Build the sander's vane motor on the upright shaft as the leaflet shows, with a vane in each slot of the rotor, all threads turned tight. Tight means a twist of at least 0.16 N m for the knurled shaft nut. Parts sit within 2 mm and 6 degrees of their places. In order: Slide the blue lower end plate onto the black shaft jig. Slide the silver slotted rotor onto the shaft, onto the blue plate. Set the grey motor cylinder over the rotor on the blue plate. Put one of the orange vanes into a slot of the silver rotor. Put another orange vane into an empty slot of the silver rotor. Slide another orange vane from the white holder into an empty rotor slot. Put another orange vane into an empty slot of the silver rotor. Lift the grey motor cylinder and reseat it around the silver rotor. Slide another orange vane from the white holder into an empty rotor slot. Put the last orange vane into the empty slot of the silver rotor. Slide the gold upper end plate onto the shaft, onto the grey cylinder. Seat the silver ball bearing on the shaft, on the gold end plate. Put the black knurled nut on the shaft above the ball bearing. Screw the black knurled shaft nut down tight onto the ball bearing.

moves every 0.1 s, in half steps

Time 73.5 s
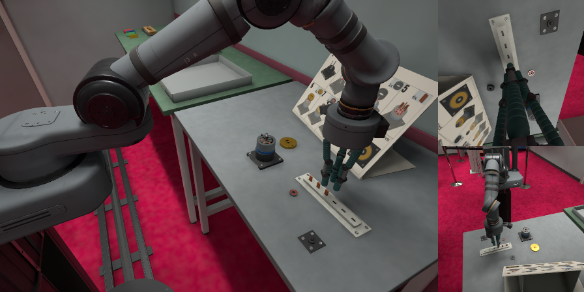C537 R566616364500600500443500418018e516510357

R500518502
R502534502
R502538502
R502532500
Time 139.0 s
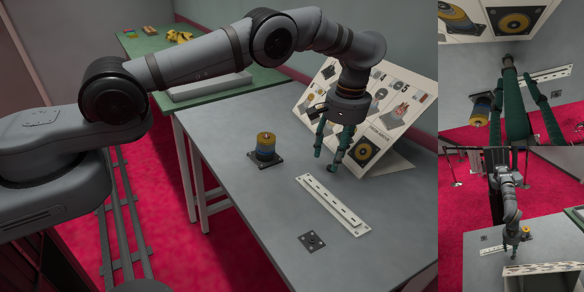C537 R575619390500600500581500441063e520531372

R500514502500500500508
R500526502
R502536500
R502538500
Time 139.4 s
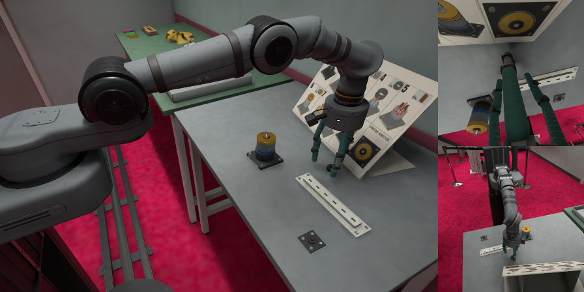C537 R575625390500600500581500441071e521534373

R500532500
R500522500
R500512500
hold
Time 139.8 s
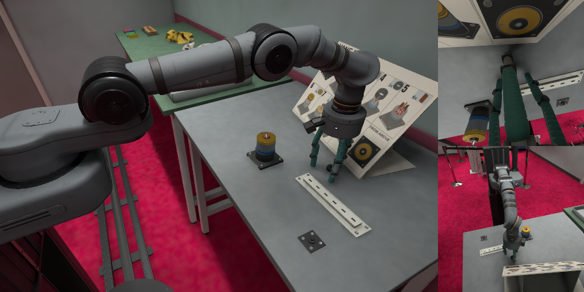C537 R575629390500600500581500441072e521537373

hold
hold
R500482500
R498460502
R490434505
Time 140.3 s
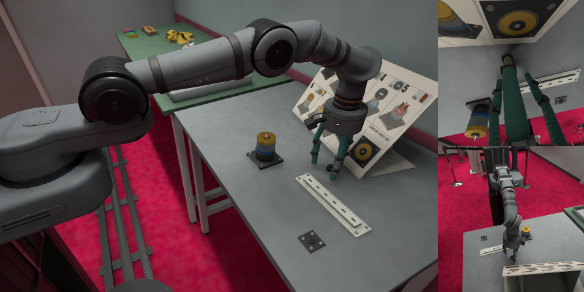C537 R575625391500600500581500441072e521534373

R477414508
R457408515
R440412525
R420426532
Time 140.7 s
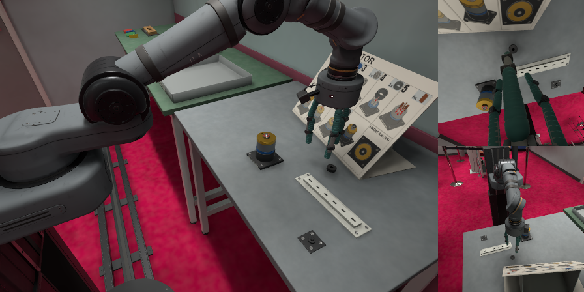C537 R569609393501600500581499441072e514514374

R409444537
R399462542
R397476542
R401498542
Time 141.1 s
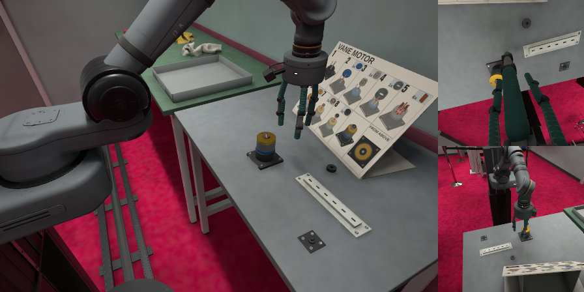C537 R546597402501600500581499441071e499496377

R411520537
R434546527
R459560517
R481554508
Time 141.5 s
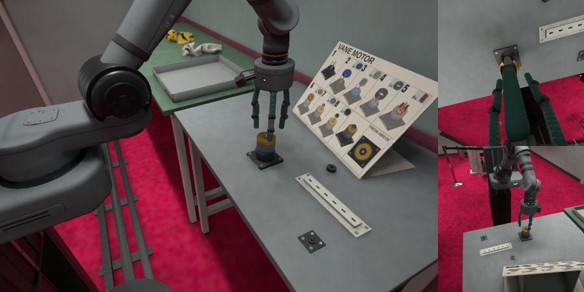C537 R532605409501600500581499441071e494494383

R494536502
R498518500
hold
hold
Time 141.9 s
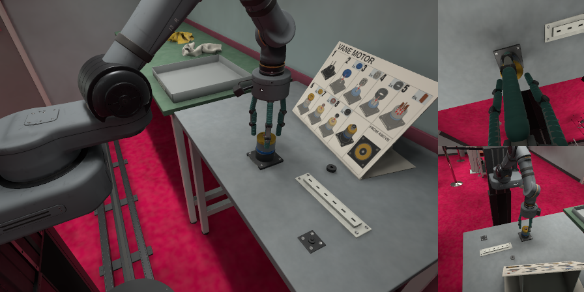C537 R531610409500600500581500441072e495496385

hold
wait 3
R500500500500500500478
R500500498
hold
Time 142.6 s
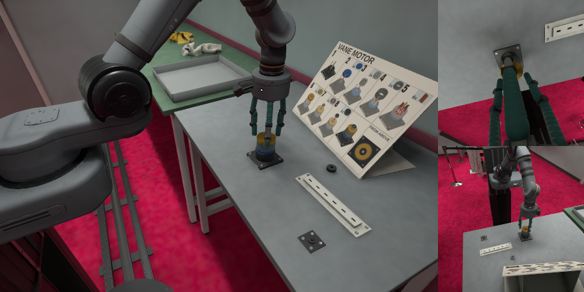C537 R531610409500600500581500441064e495496384

hold
hold
hold
hold
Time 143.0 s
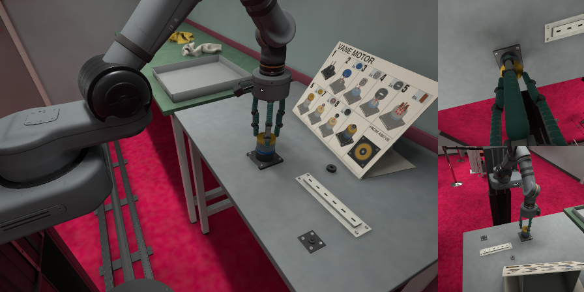C537 R531610409500600500581500441057e495496384

R500500500500500500490
hold
hold
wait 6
R500500500500500500515
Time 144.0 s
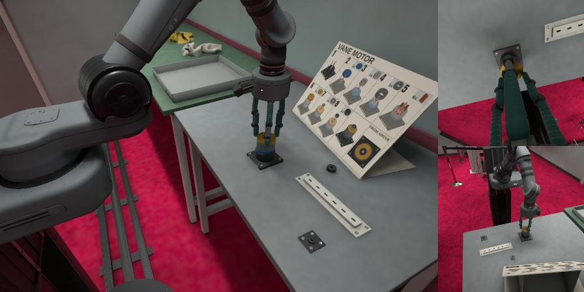C537 R531610409500600500581500441057e495496384

hold
hold
hold
hold
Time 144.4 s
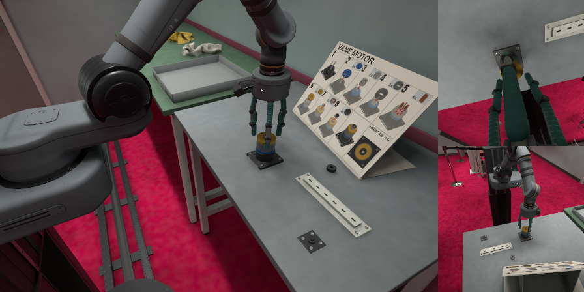C537 R531610409500600500581500441072e495496384

hold
R500490500
R500474500
R508460495
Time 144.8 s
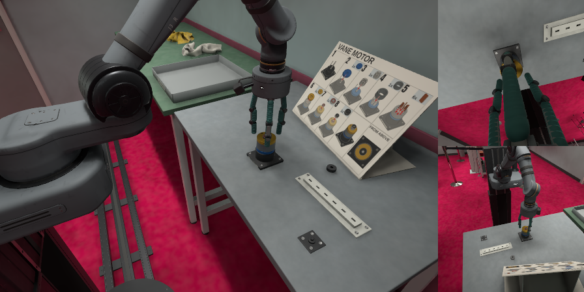C537 R531608409500600500581500441072e494494384

R521456490
R547468480500500500500
R574490468
R593510460
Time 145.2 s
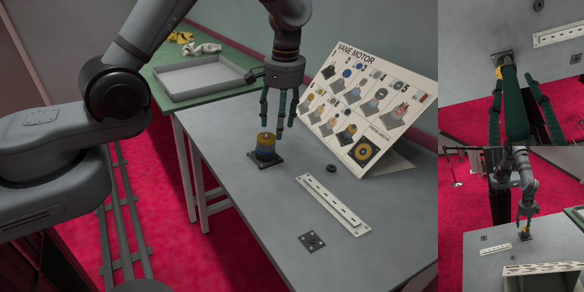C537 R540601405500600500581500441072e497495379

R601522460
R601530460
R599536460
R591544463
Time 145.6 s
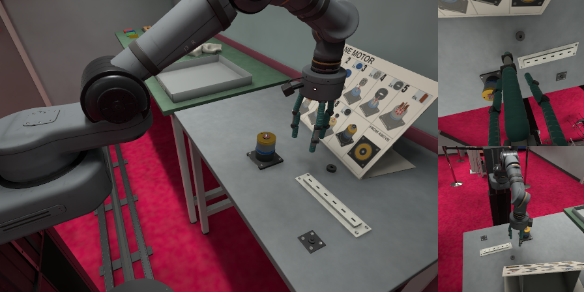C537 R562607396499600500581500441072e512511375

R580552468
R558552477
R533544489
R514528499
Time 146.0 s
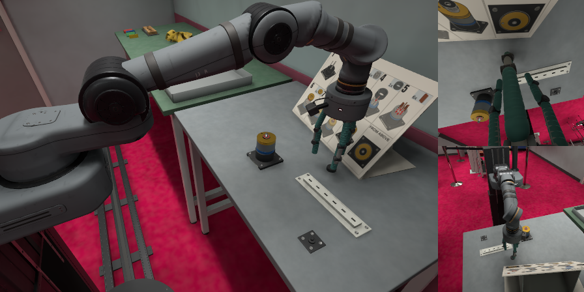C537 R574617390499600500581501441072e520530372

hold
R502502502
hold
hold
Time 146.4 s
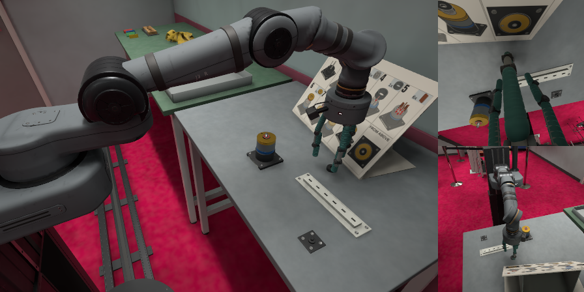C537 R575619391500600500581500441072e520531372

R502512500
R500526500
R500536500
R500540500
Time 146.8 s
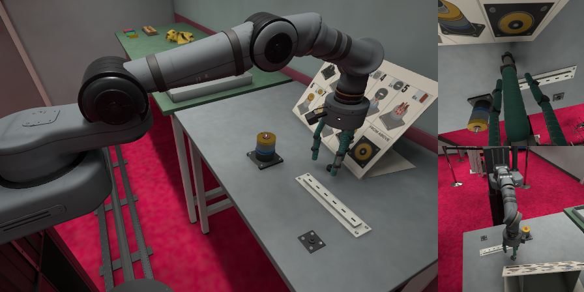C537 R575624390500600500581500441072e521533373

R502534500
R500522500
R500510500
R500504500
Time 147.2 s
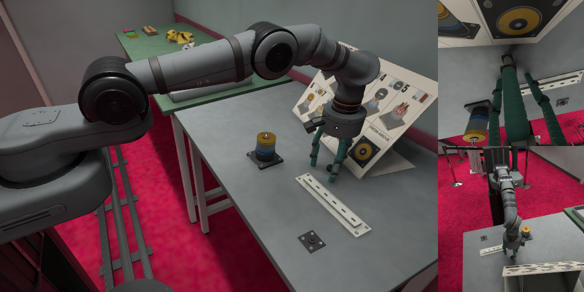C537 R575629390500600500581500441072e521537373

hold
hold
R500500500500500500460
R500500500500500500460
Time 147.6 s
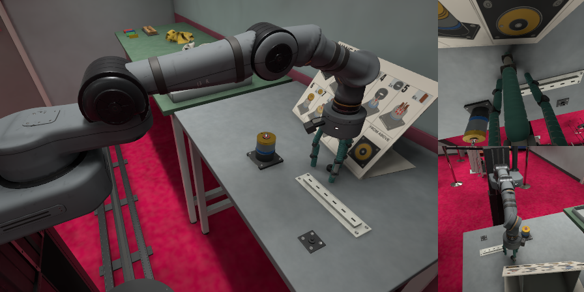C537 R575629390500600500581500441069e521537373

R500500500500500500460
R500500500500500500460
R500500500500500500460
hold
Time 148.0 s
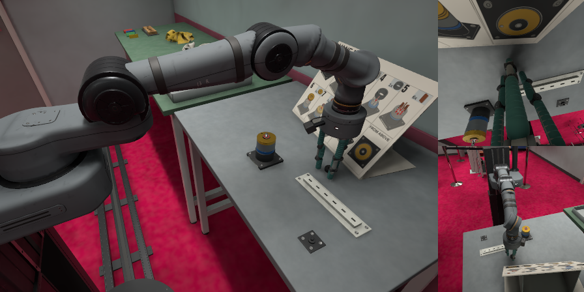C537 R575629390500600500581500441036e521537373

hold
hold
hold
hold
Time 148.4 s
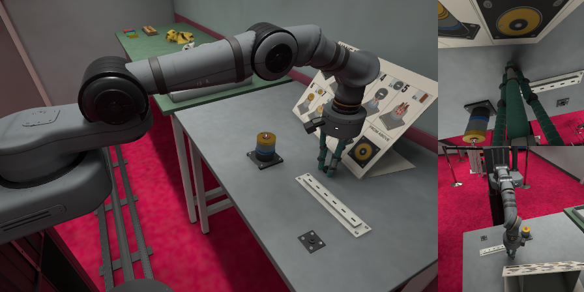C537 R575629390500600500581500441026e521537373

R500496500
R498482500
R494464502500498500500
R485442507500488500500
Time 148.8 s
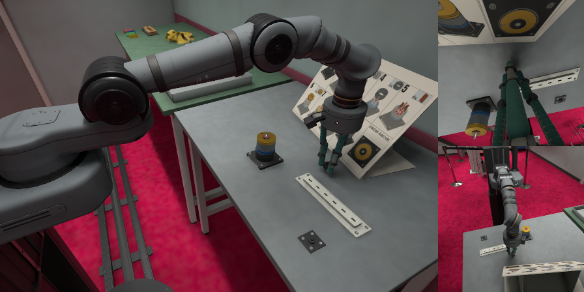C537 R574624391501600500582500442026e521533373

R469426513500474500500
R449424518500456502500
R434432525498442502500
R424444530498430502500
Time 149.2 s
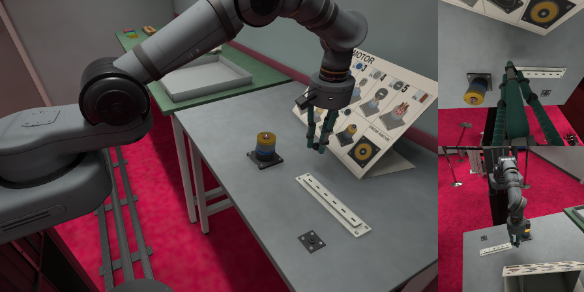C537 R563608395502600500597499475026e514513374

R419454535498422502500
R413462535498418502500
R411468537498418502500
R413474537498420502500
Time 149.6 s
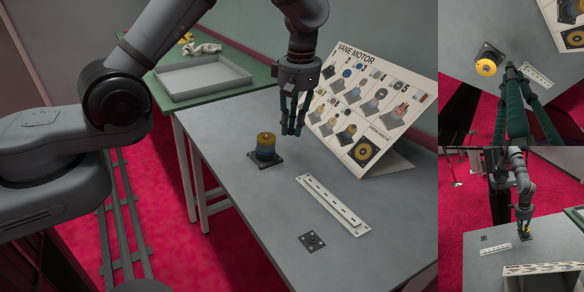C537 R547601402502600500596498527026e501498376

R417480535498424504500
R430494528500432504500
R449510520500442502500
R475522510500462502500
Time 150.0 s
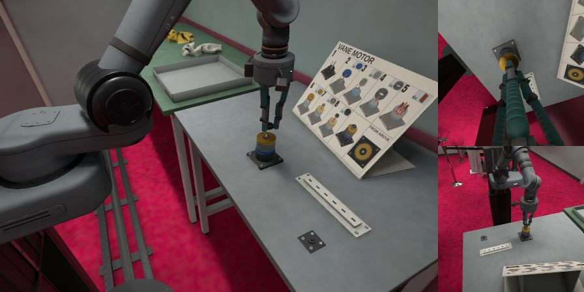C537 R531600408501600500568499574026e493492378

R492524505500482502500
R498516502
hold
hold
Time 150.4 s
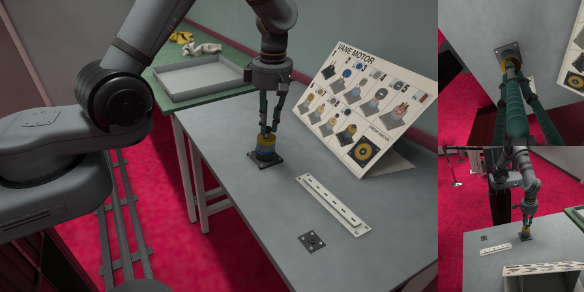C537 R531603409500600500564500576026e494494379

hold
hold
hold
hold
hold
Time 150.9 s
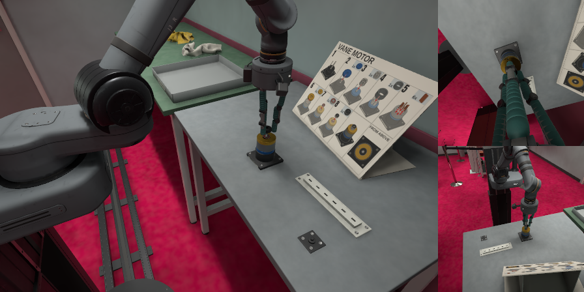C537 R531603409500600500565500576026e493493379

R500504500500494500500
R500508500500482500500
R502508500500458500500
R502508500500426500500
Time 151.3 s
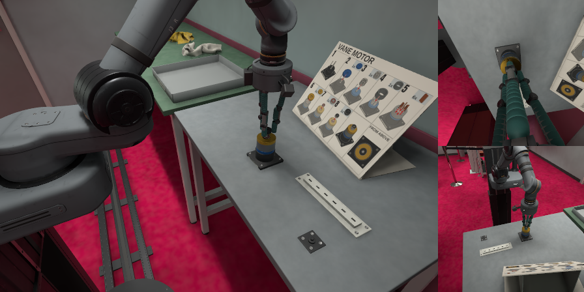C537 R531604409500600500545500589026e494494379

R500506500500406500500
R500506500500400500500
R500506500500422498500
R500508500500462500500
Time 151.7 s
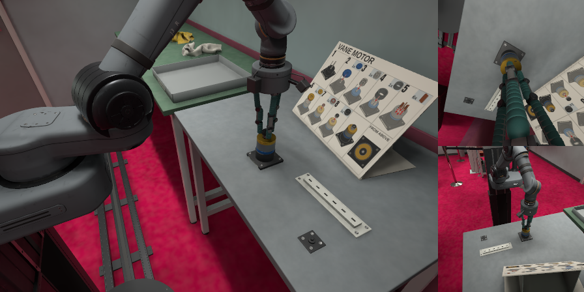C537 R531605409500600500487500599026e495495379

hold
R500506500500498500500
hold
hold
R500506500500522500500
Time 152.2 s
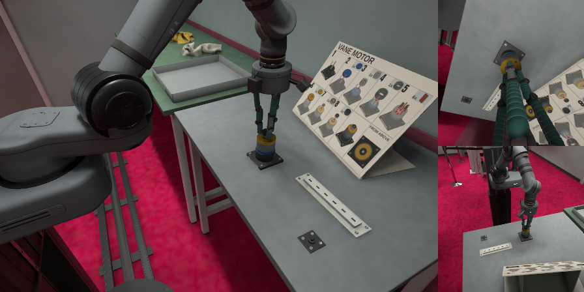C537 R531605409500600500483500599026e495496379

R500506500500550500500
R500506500500578500500
R500506500500596500500
R500506500500604500500
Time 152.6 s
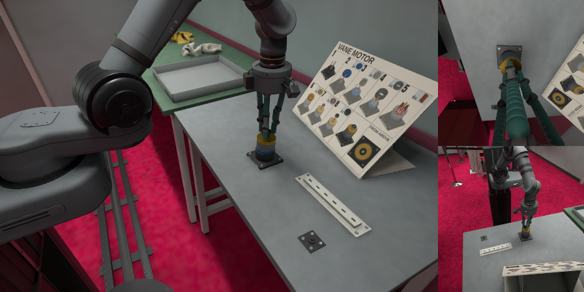C537 R531605409500600500543500590026e495495379

R500506500500606500500
R500506500500606500500
R500506500500606500500
R500506500500606500500
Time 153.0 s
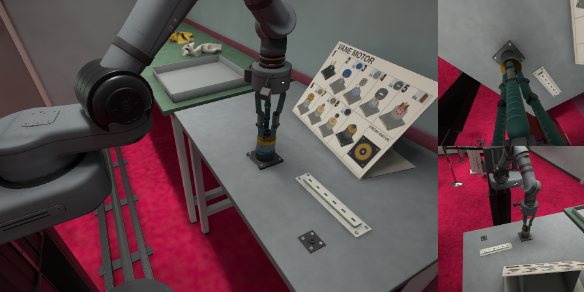C537 R531606409500600500594500534026e494494381

R500506500500606500500
R500506500500606500500
R500506500500606500500
R500506500500606500500
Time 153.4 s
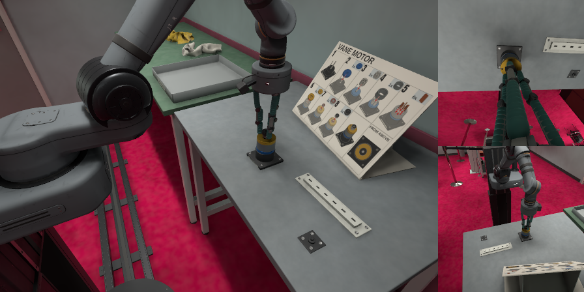C537 R531606409500600500594500467026e494494382

R500506500500608500500
R500506500500608500500
R500506500500606500500
R500506500500606500500
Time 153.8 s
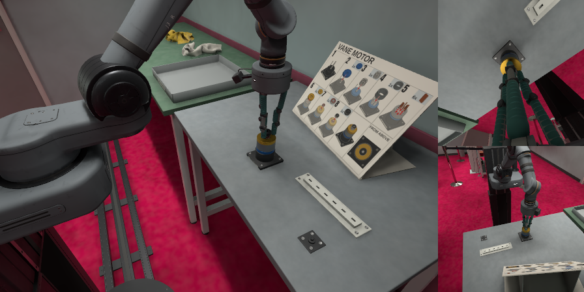C537 R531606409500600500535500406026e494494384

R500506500500606500500
R500506500500606500500
R500506500500606500500
R500506500500606500500
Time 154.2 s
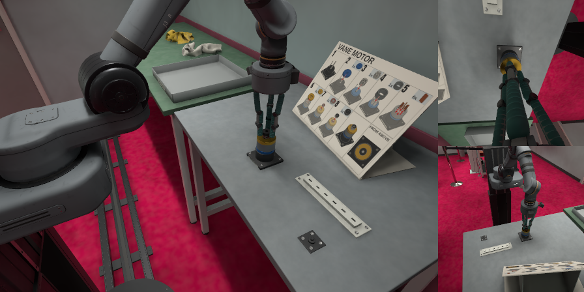C537 R531606409500600500468500405026e493493385

R500506500500606500500
R500506500500608500500
R500506500500608500500
R500506500500606500500
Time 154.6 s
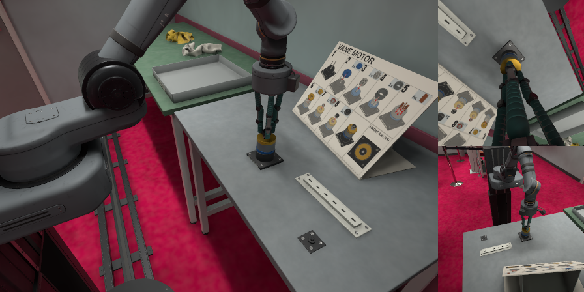C537 R531606409500600500407500464026e492493387

R500506500500606500500
R500506500500606500500
R500506500500606500500
R500506500500606500500
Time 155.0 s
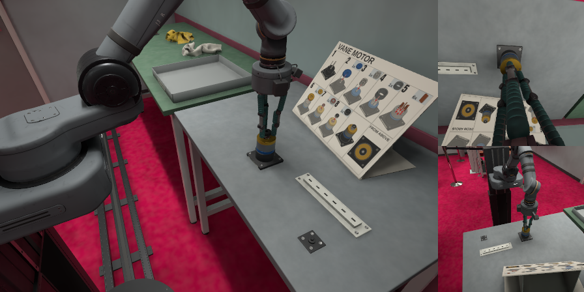C537 R531606409500600500408500540026e491494388

R500506500500604500500
R500506500500586500500
R500506500500566500500
R500506500500538500500
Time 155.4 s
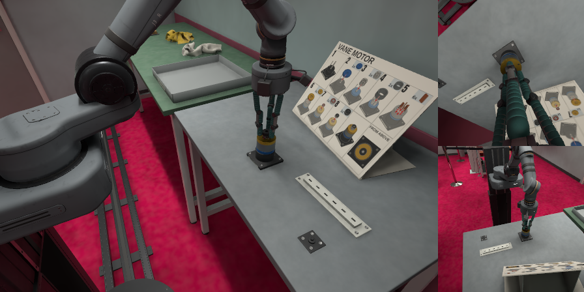C537 R531606409500600500444500583026e489494390

hold
hold
R502500500
hold
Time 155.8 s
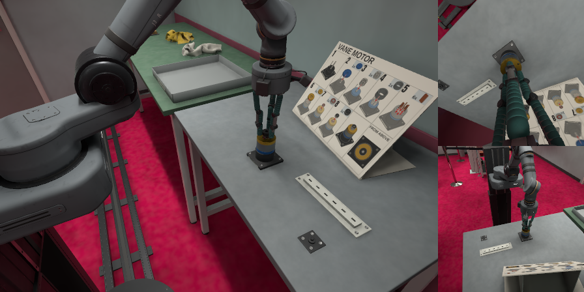C537 R531606409500600500446500584026e489494390

hold
R500500500500500500500
R500500500500500500510
R500500500500500500509
hold
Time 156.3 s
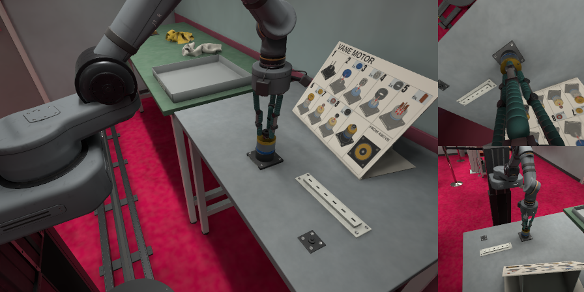C537 R531606409500600500446500584031e489494390

hold
R500502500500498500500
R500504500500480500500
R500506500500456500500
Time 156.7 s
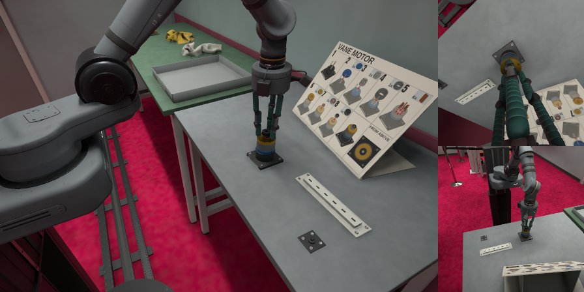C537 R531606409500600500441500581035e489494390

R500504500500428500500
R500502500500404500500
R500500500500394500500
R500500500500392500500
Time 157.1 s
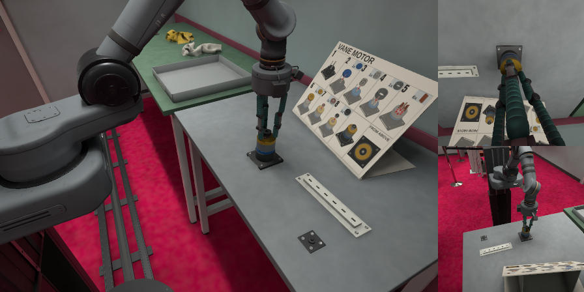C537 R531607409500600500407500537035e491494389

R500500500500392500500
R500500500500392500500
R500500500500392500500
R500500500500390502500
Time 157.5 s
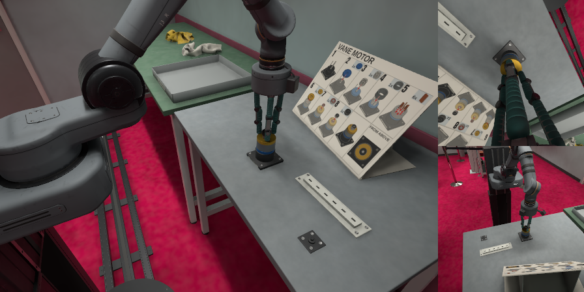C537 R531607409501600500409501458035e492494387

R500500500500390502500
R500500500500392500500
R500500500502392500500
R500500500500390502500
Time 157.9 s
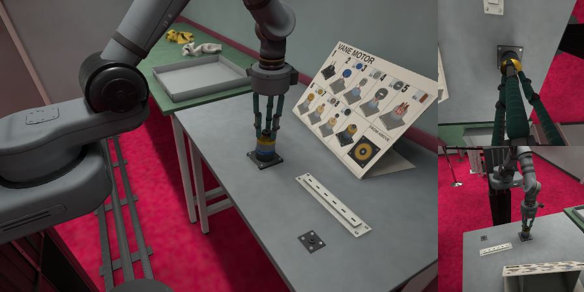C537 R531607409501600500479500402035e493494386

R500500500500390502500
R500500500500392500500
R500500500500392500500
R500500500500392500500
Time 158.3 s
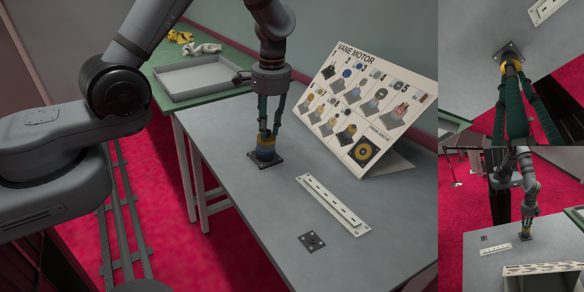C537 R531607409501600500558499419035e494494384

R500500500500392502500
R500500500500392502500
R500500500500392500500
R500500500500390500500
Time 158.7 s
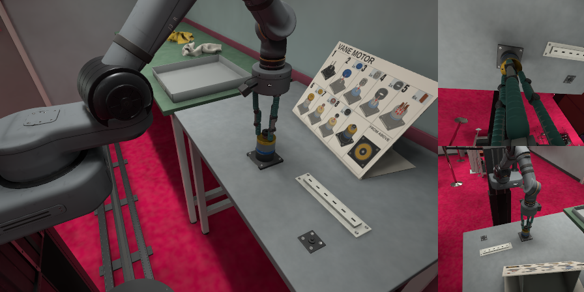C537 R531607409501600500599499487035e494494382

R500500500500390500500
R500500498500392502500
R500500498500392502500
R500500500500390500500
